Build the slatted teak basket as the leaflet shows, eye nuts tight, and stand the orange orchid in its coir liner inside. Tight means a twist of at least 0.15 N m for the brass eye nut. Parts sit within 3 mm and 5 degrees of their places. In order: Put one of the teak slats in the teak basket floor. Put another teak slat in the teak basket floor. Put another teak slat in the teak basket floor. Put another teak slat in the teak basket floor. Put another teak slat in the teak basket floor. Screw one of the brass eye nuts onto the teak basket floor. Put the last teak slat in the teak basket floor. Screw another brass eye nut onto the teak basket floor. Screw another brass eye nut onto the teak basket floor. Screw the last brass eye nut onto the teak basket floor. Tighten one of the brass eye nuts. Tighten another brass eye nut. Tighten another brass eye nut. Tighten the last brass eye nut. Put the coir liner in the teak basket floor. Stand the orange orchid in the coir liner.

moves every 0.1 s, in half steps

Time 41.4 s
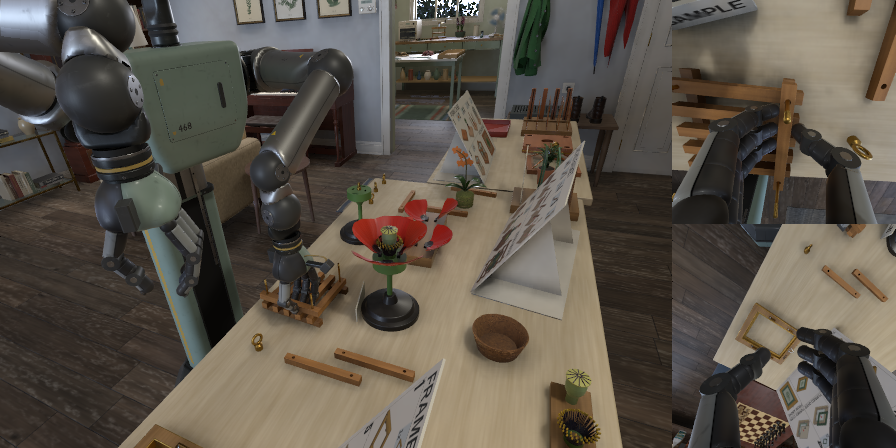C528 R436574353499600499597501523031t500475645i523523647m500523647r477523647e365490373 L467640419502600502453503412015t500517645i523485647m500485647r477485647e492529475

Lt500509500i500492500m500492500r500492500
Lt500506500
Lt500503500
hold
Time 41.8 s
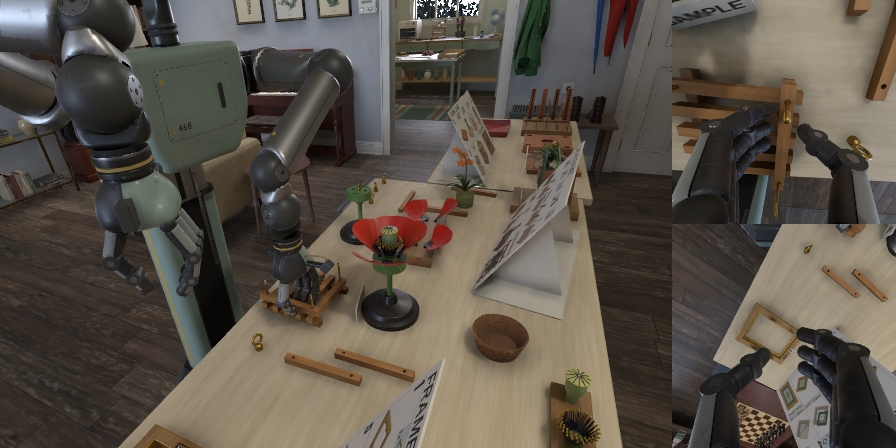C528 R436574353499600499597501523031t500475645i523523647m500523647r477523647e365490373 L467640419502600502453503412029t500525645i523478647m500478647r477477647e492529475

R506504508500498502500 L500488502i500499500
R518512512500492502500 L500472502
R539528519500484500500 L504448511500498500500
R561544529500478498500 L507422522500496500500
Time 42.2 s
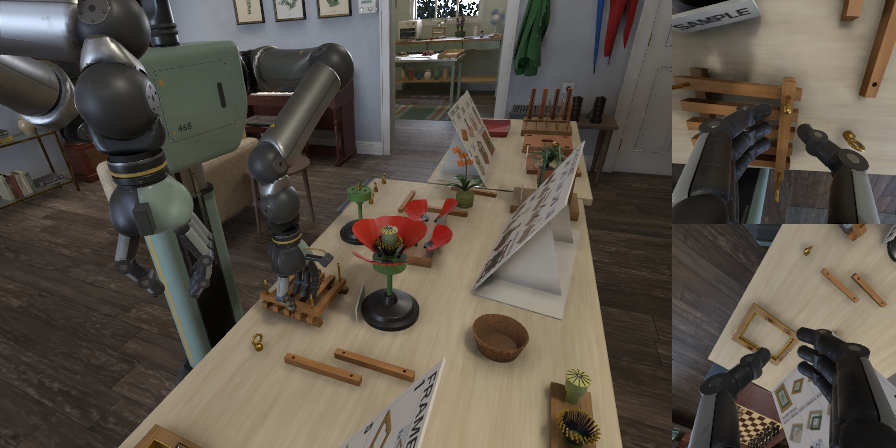C528 R440577355498600499596502529031t500475645i523523647m500523647r477523647e370491373 L467634420502600502453503412030t500525645i523477647m500477647r477477647e493525476

R578558535500472500500 L519408541500490500500
R585564539498468500500 L531408561500484500500
R589566542499466498500e592522510 L546420573500480500500
R589566542500466498500e592536510 L560430578500478500500
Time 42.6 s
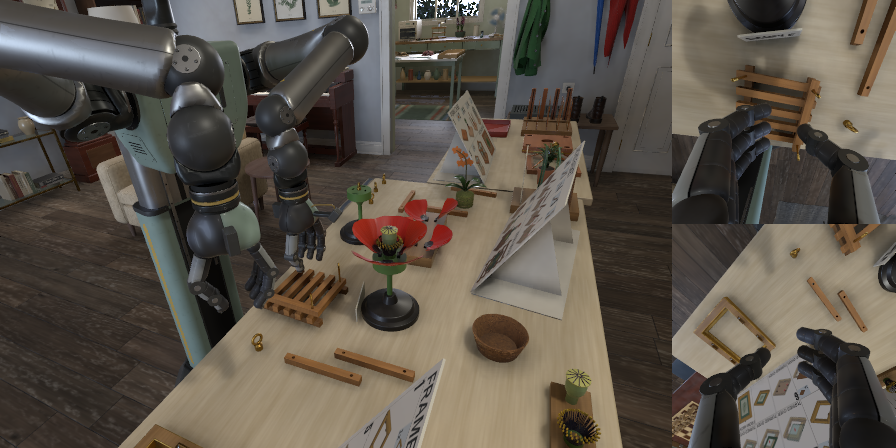C528 R458591362498600499586502550031t500475645i523523647m500523647r477523647e388495374 L474615431503600502463502407030t500525645i523477647m500477647r477477647e503513489

R589568540500466498500e594550512 L567440580500476502500
R587568539500468498500 L572448577501476502500e542462592
R587566539500468498500e593558524 L578450578502474500500e527446593
R585564539499466498500e591562532 L578452578500474500500e523454594
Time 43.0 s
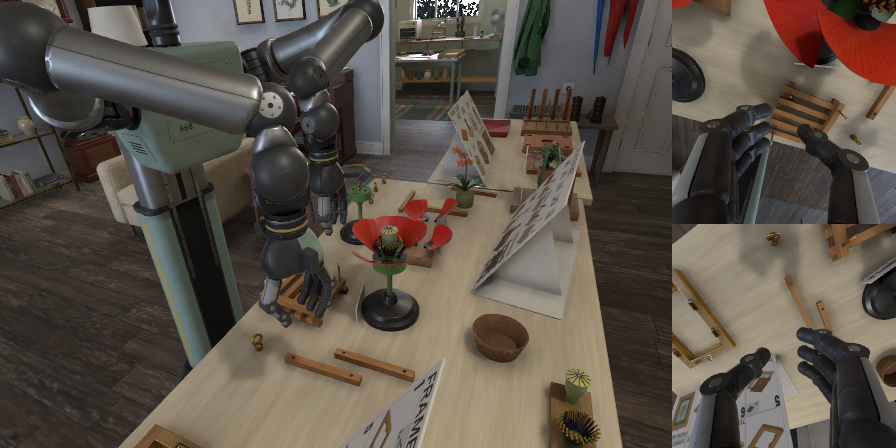C528 R478606371499600499571502570031t500475645i523523647m500523647r477523647e408505378 L490603447502600501481502402030t500525645i523477647m500477647r477477647e513503510

R585568539499466498500 L578452578500474500500e524470600
R587570539499468498500e594570553 L580452579500476500500
R583572538500470498500e589576560 L582452577500476500500
R574574534500472498500e580580568 L583456575502474500500e500472586
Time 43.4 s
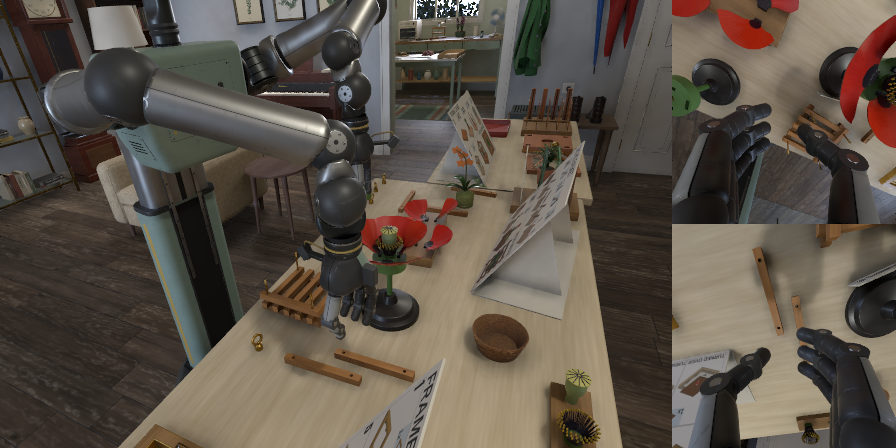C528 R497622379499600499552501585031t500475645i523523647m500523647r477523647e428519389 L507593464501600501499501400030t500525645i523477647m500477647r477477647e517497532

R556570526499478498500e563580562 L579454572502474500500e492470578
R535566518499488498500 L579452572500474500500e492482576
R514548510499496498500 L578454572500476500500e494494568
R503532505500498498500 L580452570500476500500e490490559
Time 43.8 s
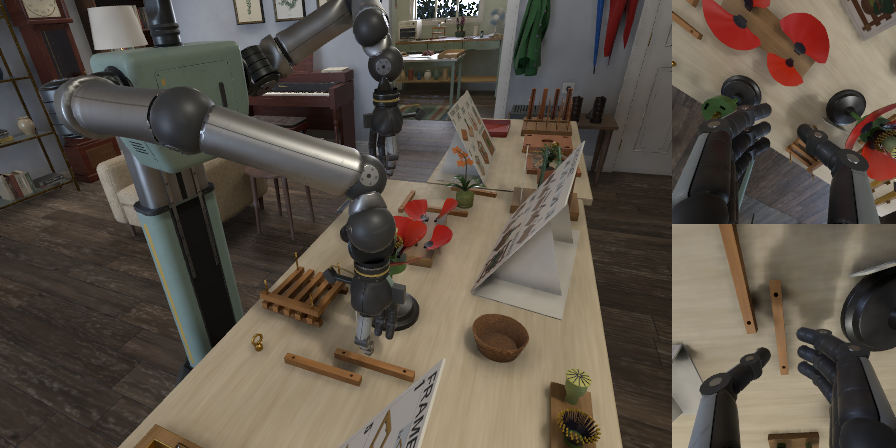C528 R506635383499600499543501590031t500475645i523523647m500523647r477523647e437533399 L523585478500600500516500401030t500525645i523477647m500477647r477477647e515493551

R496516499 L578454570500476500500e483478545
L577456567500476498500e483480537
L564460558500478498500
L552466547500482498500
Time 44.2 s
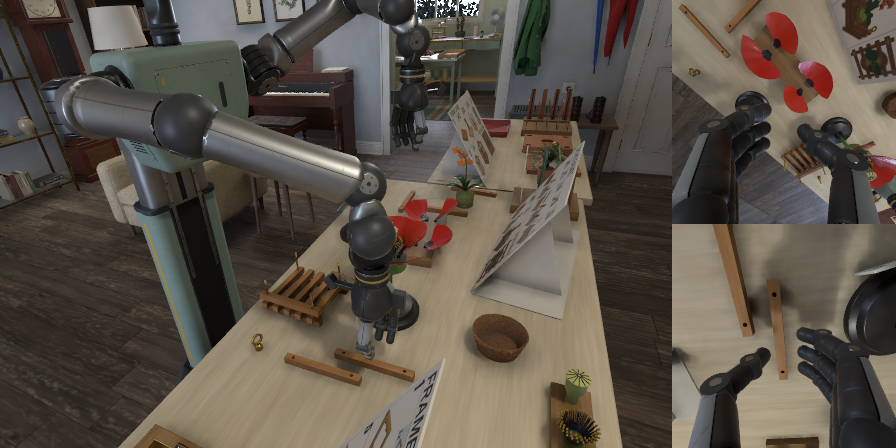C528 R506638384500600499542501591031t500475645i523523647m500523647r477523647e438535399 L542574494500600499535499406030t500525645i523477647m500477647r477477647e512490561

L539476536502488499500
L522484522502492499500
L508492510
hold
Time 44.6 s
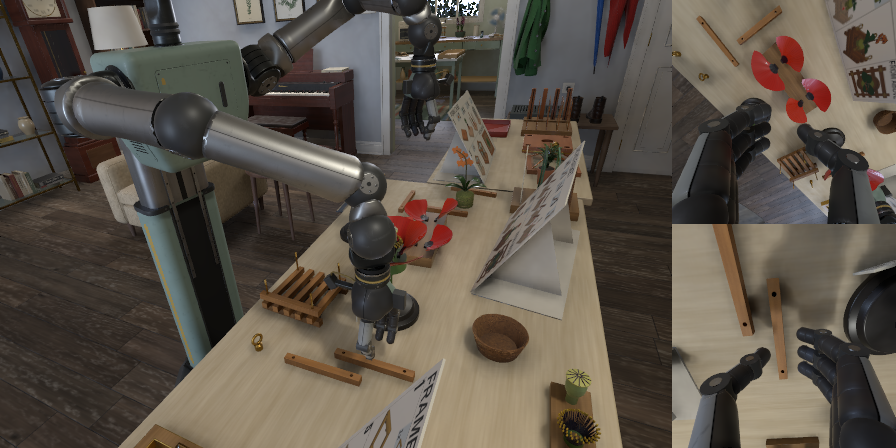C528 R506638383500600499542501591031t500475645i523523647m500523647r477523647e438535399 L548571500500600500542500409030t500525645i523477647m500477647r477477647e511490563

R496498501 L496498499500500500500
L496498499
hold
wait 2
R492498498 L493496496
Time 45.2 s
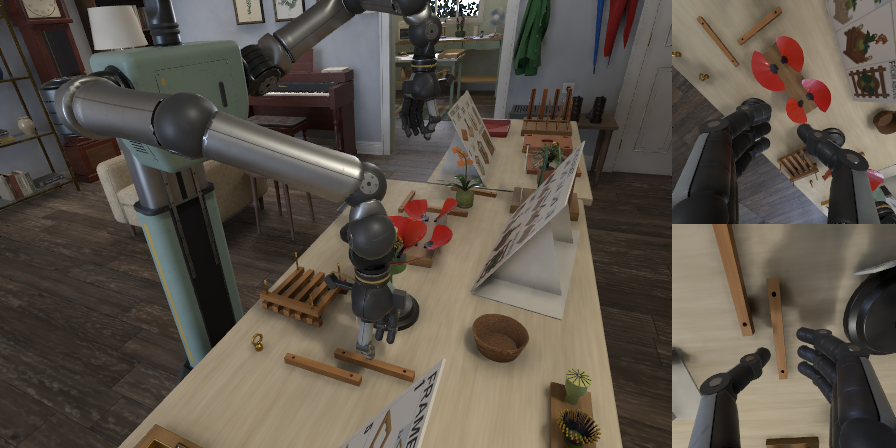C528 R506638384500600499542501591031t500475645i523523647m500523647r477523647e438535399 L548571500500600500542500409030t500525645i523477647m500477647r477477647e511490563

hold
hold
L496498499
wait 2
R494504499
